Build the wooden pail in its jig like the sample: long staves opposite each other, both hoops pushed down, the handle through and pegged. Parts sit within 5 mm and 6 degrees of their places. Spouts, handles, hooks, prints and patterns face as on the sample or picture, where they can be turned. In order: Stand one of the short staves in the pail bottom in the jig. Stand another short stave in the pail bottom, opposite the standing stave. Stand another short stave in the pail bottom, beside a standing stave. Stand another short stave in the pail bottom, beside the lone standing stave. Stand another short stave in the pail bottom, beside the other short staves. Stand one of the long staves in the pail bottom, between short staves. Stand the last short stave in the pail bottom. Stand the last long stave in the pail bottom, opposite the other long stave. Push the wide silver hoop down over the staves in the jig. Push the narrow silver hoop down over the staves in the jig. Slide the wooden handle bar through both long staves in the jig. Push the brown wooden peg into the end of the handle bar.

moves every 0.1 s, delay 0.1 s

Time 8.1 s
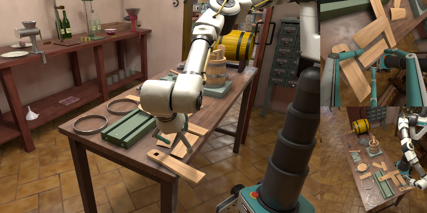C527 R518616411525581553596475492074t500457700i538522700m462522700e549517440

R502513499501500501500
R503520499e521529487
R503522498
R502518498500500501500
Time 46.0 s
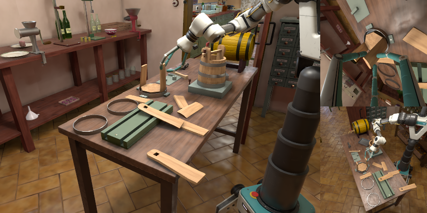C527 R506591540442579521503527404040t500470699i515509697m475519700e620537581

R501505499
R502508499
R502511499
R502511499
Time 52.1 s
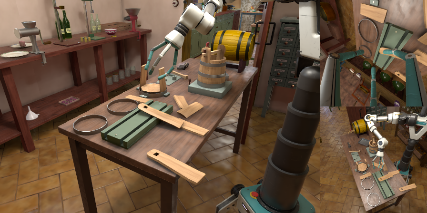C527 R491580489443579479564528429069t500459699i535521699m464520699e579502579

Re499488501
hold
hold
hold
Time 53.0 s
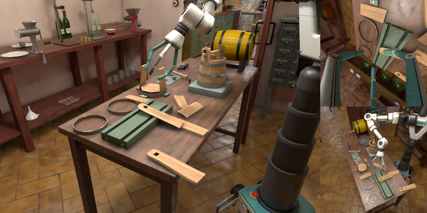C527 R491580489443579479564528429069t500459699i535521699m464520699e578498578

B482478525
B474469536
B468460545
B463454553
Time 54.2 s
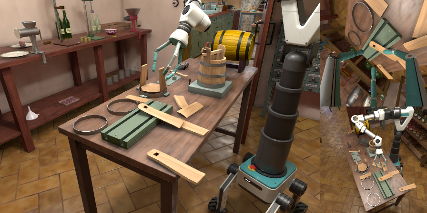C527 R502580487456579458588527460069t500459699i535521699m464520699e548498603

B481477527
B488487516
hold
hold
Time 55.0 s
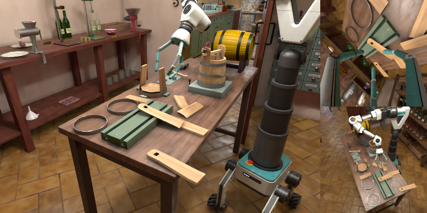C527 R505580486459579455590528466069t500459699i535521699m464520699e540498606

hold
hold
hold
hold
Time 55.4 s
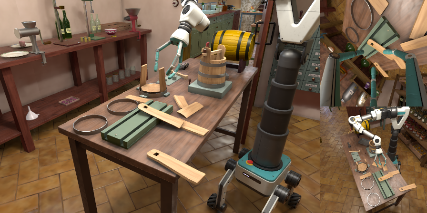C527 R504580487459579455590528466069t500459699i535521699m464520699e541498607

R504502499502497501500t500498500i502501500m498501500
R507506498504494503500t500494500i505503500m495503500
R511513497508489505500
R514518495511485507500
R516521494513482508500
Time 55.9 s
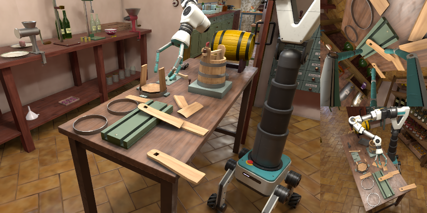C527 R506583487459580456591532474080t500453699i540523699m460523699e540498606

R518523494514481508500
R518523494514481508500
R518523494514480509500
R518524494514480509500e492510484
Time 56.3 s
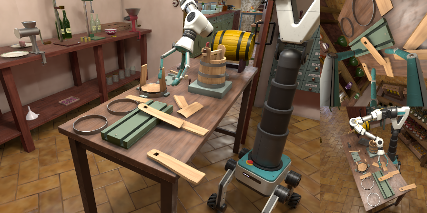C527 R512591485461583460590543500080t500453699i540524699m460523699e536500599

R519524494514480509500
R519524494514480509500
R519524494514480509500
R519524494514480509500
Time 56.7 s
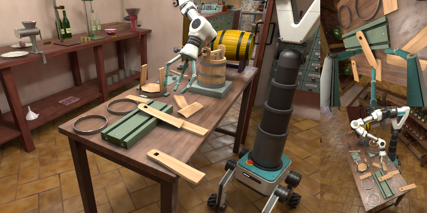C527 R517599484461585464583549526080t500453699i540524699m460523699e533503592

R518524494514480508500e493512480
R518523494514480508500e494514479
R519524494515480508500
R519524494514480509500e495517476
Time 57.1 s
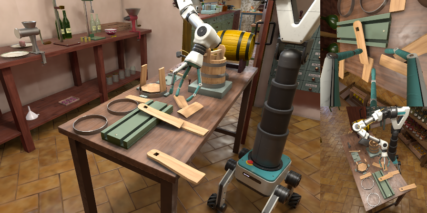C527 R521606482460586468572551547081t500453699i540524699m460523699e531506587

R518523494514481509500e496519477
R516520495512484508500
R513515496509487506500
R509509497
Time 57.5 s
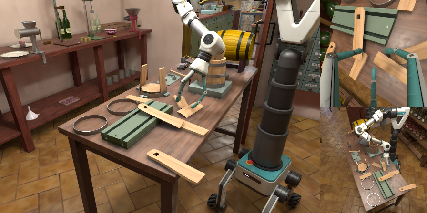C527 R526613481458587473557548567081t500453699i540524699m460523699e529511579

hold
hold
R501499500501499500500
R501499500
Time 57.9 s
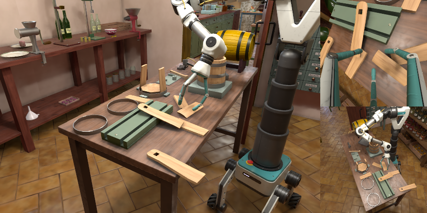C527 R528615480458587473552547571081t500453699i540524699m460523699e529513576

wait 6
R501499501
hold
hold
hold
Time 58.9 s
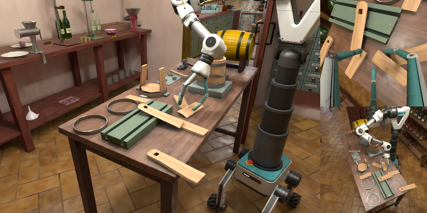C527 R527615481458587474552547572081t500453699i540524699m460523699e529512576

hold
R502506500
R502513500
R502520500500501500500
R501522499
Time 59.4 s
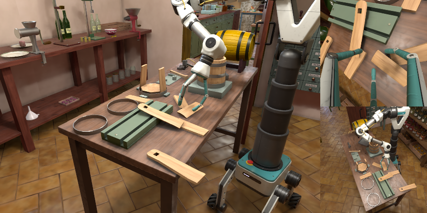C527 R528616481458587474552547572081t500453699i540524699m460523699e529513575

R501519500
R501514500t500503500i498498500m502499500
R502508501t500508500i493495500m507496500
R503504502t500512500i490494500m510494500
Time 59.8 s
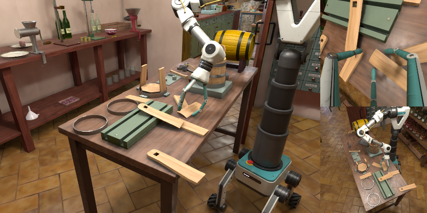C527 R527623481458587474553546571077t500455699i539522699m461522699e529517573

R504502502t500512500i490494500m510494500
R504501503t500501500i498499500m502499500
Rt500500499i493497498m507498498
Rt500504498i488495497m512496497
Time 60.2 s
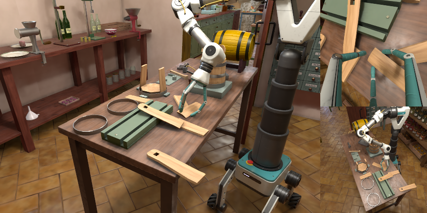C527 R528624481458587474553547571060t500466699i534517700m466517700e530517574

R501500500500503500500
R501499499499508500500
R500499497499514500500
R499499496499520500500
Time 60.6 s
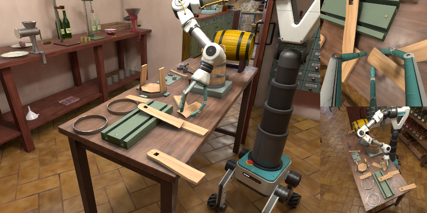C527 R528624482457587475555547569055t500470697i533514699m467515699e530518573

R499499496499523500500
R499500496499525500500t500505500i484496498m514495498
R499501496499526500500
R499501496499527500500
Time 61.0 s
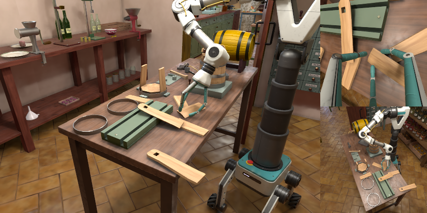C527 R527624481453587485570547554050t500473697i532512699m470513698e530522566

R500501497499527500500e500509476
R500500497499527500500
R500501498498526500500
R500501498498526500500
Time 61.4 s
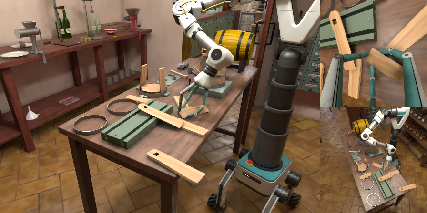C527 R527624481451587497582547531048t500475697i531510699m469512698e530524558

R502501499497526500500
R503501499497527500500
R504501499497527500500
R504501499497526501500
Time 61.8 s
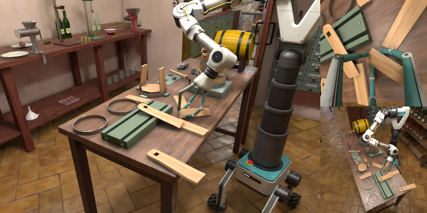C527 R527625481452588507588547506048t500475697i531510699m469512698e531528554

R505502500496526501500
R506502500496526501500
R507502500496526501500
R507502500496526502500
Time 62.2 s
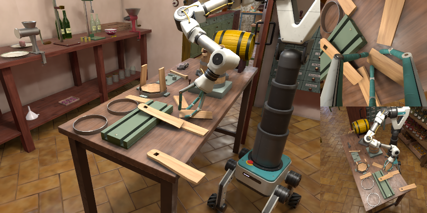C527 R529625481455588516586548480048t500475697i530510699m468512698e532531550

R506502500497522501500
R505501500497518501500i488499498
R502500501t500495501i493502499m508501500e501501497
R500500502t500485502i503508500m498507501e499498499
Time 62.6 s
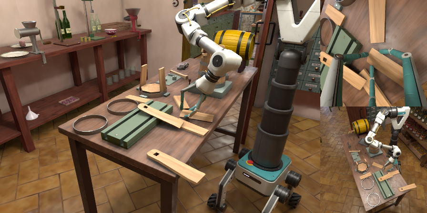C527 R530625481458588522578547460048t500475697i530510699m468511698e533534548

R499499503t500480502i510512501m492511501
R498498503t500485501i510512501m491512501
R499495502m491512501
R499490501m496505500
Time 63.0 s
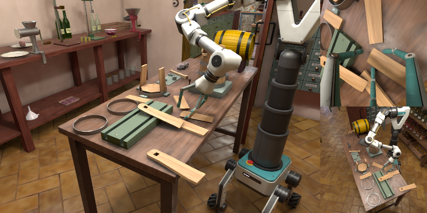C527 R530625482459588523577547457075t500455700i537520699m462521699e533533548

R500483500i502502500
R501477500m500499500
R501477500i500499500m501498500
R502481500
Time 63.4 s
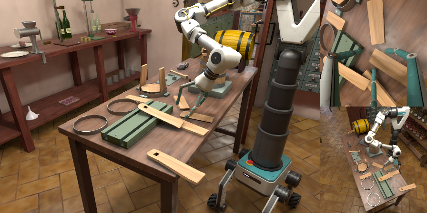C527 R529621482459588523577547457083t500453700i541524700m458525699e532531549

R502487500
hold
hold
hold
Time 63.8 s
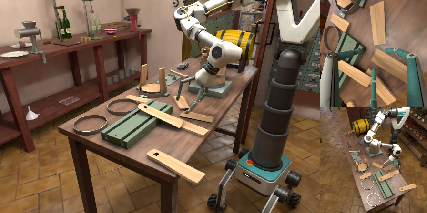C527 R529617482459588523577547457082t500453700i541523700m459524699e531530549

hold
hold
Re496488497
Re493478492
Re490467487
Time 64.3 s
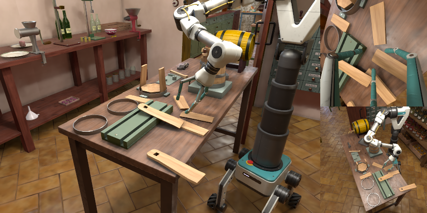C527 R529616482459588523577547457082t500453700i541523700m459524699e531527548

Re490464485
Re491462483
Re493464483
Re495469485
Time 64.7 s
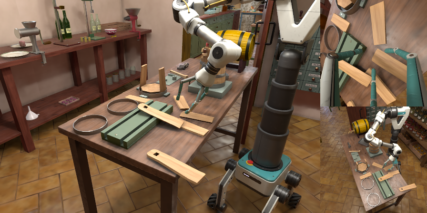C527 R530617482458588523577548457082t500453700i541523700m459524699e528516543

R501499500500501500500
hold
hold
hold
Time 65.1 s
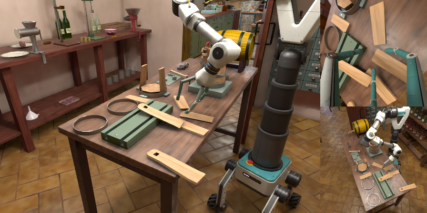C527 R529617482459588523577548457082t500453700i541523700m459524699e527511540

hold
R510498496502499503500i499500500
R519498492504498507500t500505499i494497499m506496499
R534498485507496513500t500502500i498499500m502499500
R546498479509495518500t500502500i497499500m502499500
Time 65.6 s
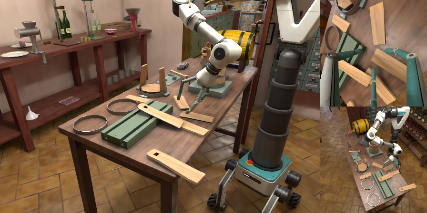C527 R531616482457587524576550458078t500455699i539522699m461523699e528512537

R554498475511494522500i500500501m500500501e533526420
R557499474511494523500e542522413
R551498476509495520500i501500500e544512419
R541498481507496516500e540502432
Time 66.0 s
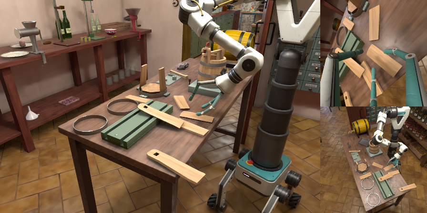C527 R546615474437571530564570470074t500456699i537522700m462522700e540520509

R525497489505498511500e528499456
R513498495e515497477
hold
hold
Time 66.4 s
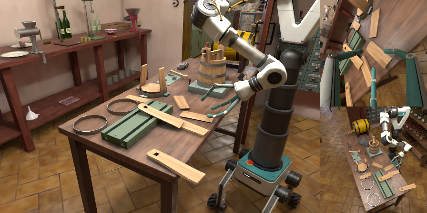C527 R553614471428562532557579475075t500456699i538522700m462522700e547520498

hold
hold
R501506500
R502514500
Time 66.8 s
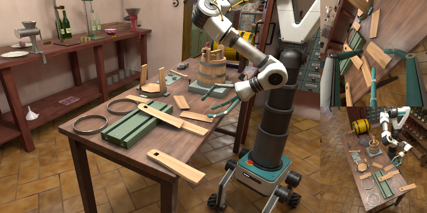C527 R553615471428561532556579475075t500456699i538522700m462522700e547520497

R502521500
R502524499
R501521499
R502516500t500503500i497499500m503499500
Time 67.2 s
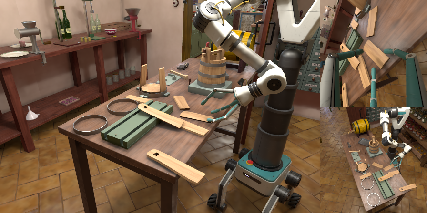C527 R554621471428561532556579475075t500456699i538522700m462522700e550524497

R502510500t500508500i492496500m507496500
R503506499t500512500i489494500m511494500
R503504499t500512500i489494500m511494500
R503503499t500512500i500500499m500500499
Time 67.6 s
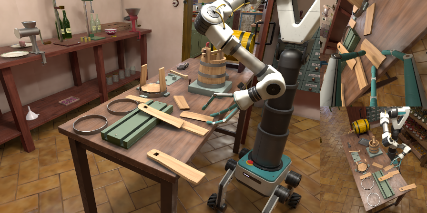C527 R554624470428561532556579475054t500469699i530516700m470516700e551526496

R503502499t500500499i494498498m505498498
R503502499t500501498i489496497m511496497
Rt500502498i486495497m514495497
R503500499500499499500t500504499
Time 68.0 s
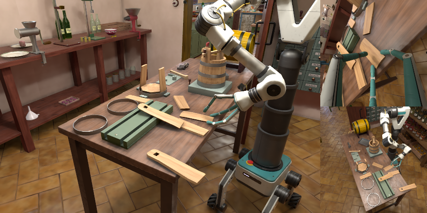C527 R554625470428561532556579475049t500473698i530513699m470513699e551527496

R501496500498500497500t500505500i485496498m515496498
R499491501497500493500
R496482503494500488500
R493474504493500483500i487498497m513498497
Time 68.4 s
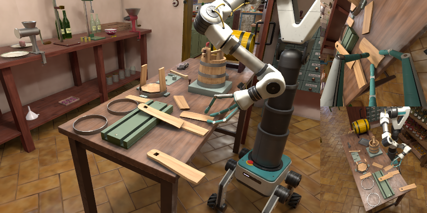C527 R554624470432566530561575473040t500479697i527510699m473510699e548524499

R490469505491500480500
R488468506490500477500
R487468506489500476500
R485468507489500476500e465462569
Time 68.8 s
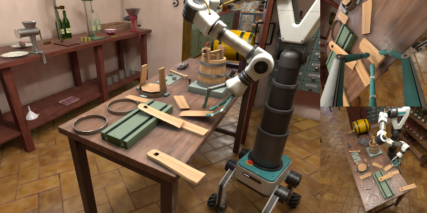C527 R552617471446581524574559468040t500479697i527510699m473510699e538516510

R484469508489500476500
R482471508489500476500
R481473509489500476500
R479475509489500476500
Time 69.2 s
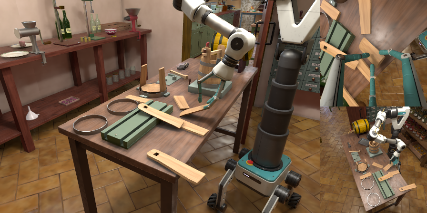C527 R548608473472595513587531462040t500479697i527510699m473510699e527503537

R477477510489500475500
R476479510489500475500
R475482511489500475500
R474484512489500476500
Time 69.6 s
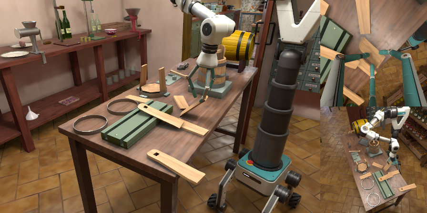C527 R542603476498600502592502460040t500479697i527510699m473510699e525499559

R473486512489500476500
R473488512489500476500
R473491512489500476500
R474493512489500477500
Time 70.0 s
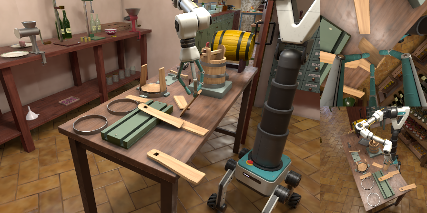C527 R536599479521598492589478461040t500479697i527510699m473510699e526498570

R475495511490500478500e503504513
R478496510491500480500
R481495508492500483500
R484494507493500486500
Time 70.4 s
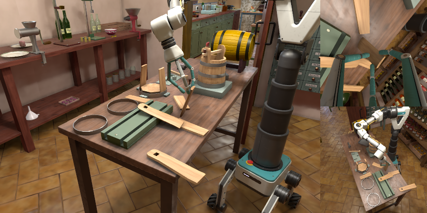C527 R529598482544588481580452465040t500479697i527510699m473510699e527500575

R488492506494500489500
R491492505496500491500
R494492503497500494500
R497494502498500496500
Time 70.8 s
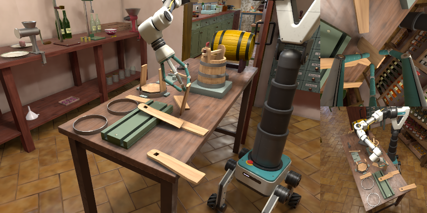C527 R526595483554581477574441468040t500479697i527510699m473510699e527501575

hold
hold
hold
hold
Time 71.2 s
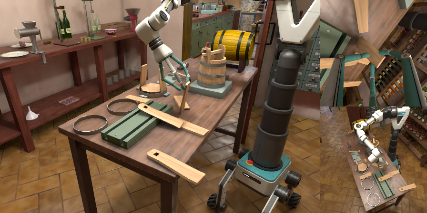C527 R525594483555580476573440468040t500479697i527510699m473510699e527501575

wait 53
R503488503500501500500
R505477508500503499500
R509464519499505499500
R515458530499508499500
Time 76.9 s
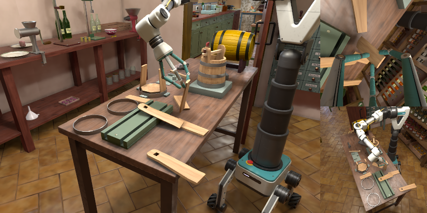C527 R526591484555580475573440467040t500479697i527510699m473510699e528501577

R521459544498511499500
R526464555498513498500
R526470562498514497500
R523474565498514497500
